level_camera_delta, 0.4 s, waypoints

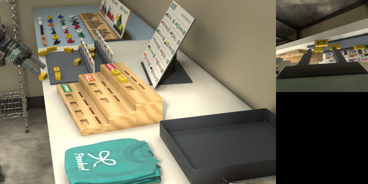R -418 569 1803, 79 60 -13, 16 0 99, 66. Base. Camera 612, -1 35 94, 100 2 0

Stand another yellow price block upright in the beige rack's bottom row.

R501527500
